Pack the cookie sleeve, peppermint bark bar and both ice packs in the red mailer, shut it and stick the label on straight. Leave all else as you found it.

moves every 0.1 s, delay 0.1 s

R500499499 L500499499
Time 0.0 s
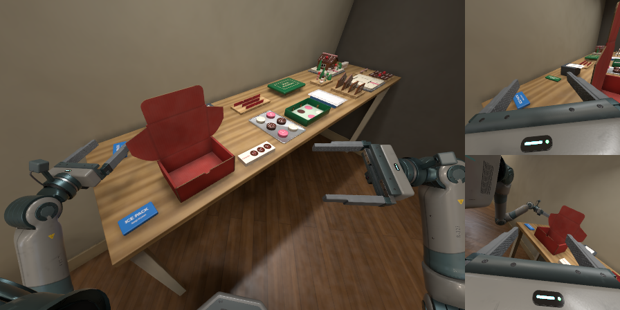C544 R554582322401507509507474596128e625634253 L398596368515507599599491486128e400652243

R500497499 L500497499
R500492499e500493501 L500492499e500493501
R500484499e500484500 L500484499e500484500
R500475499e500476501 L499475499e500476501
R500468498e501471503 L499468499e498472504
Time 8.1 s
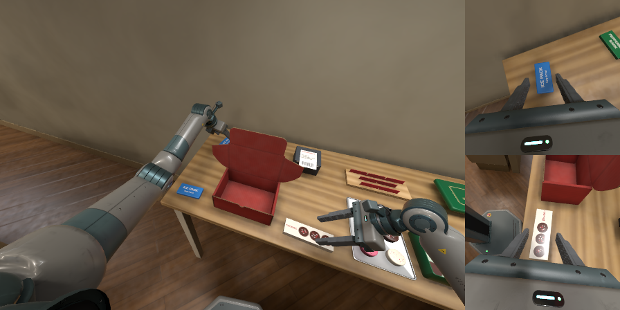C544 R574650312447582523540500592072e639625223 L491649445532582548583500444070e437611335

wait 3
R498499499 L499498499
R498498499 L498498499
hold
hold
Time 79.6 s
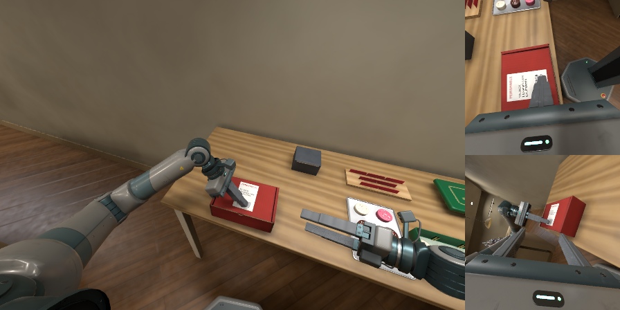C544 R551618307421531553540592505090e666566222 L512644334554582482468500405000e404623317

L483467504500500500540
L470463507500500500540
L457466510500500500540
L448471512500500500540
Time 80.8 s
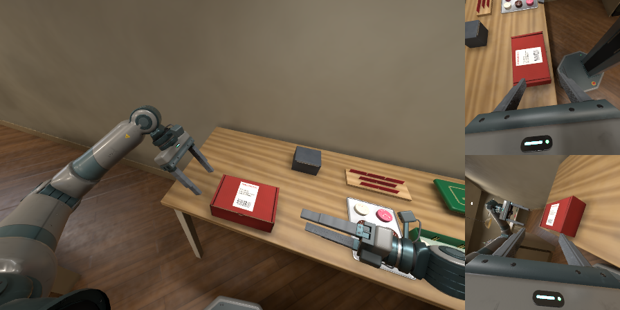C544 R551618307421531553540592505090e666566222 L477621344554582481467500406090e377604314

hold
hold
hold
hold
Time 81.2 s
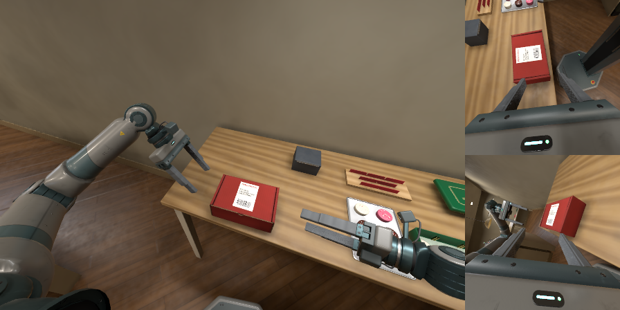C544 R551618307421531553540592505090e666566222 L474620344554582481467500406090e375603314

hold
hold
hold
hold
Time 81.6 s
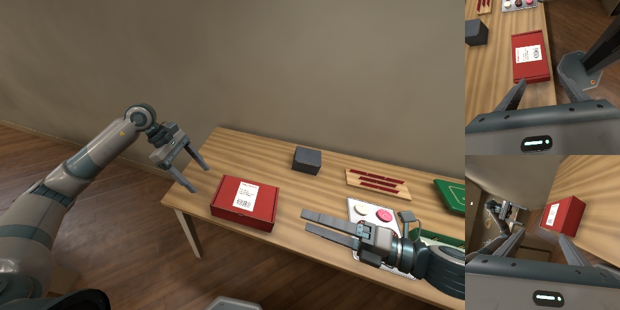C544 R551618307421531553540592505090e666566222 L474620344554582481467500406090e376603314

hold
hold
hold
hold
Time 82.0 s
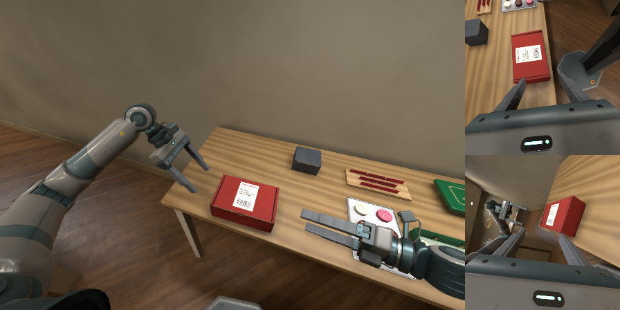C544 R551618307421531553540592505090e666566222 L474620344554582481467500406090e375603314

done
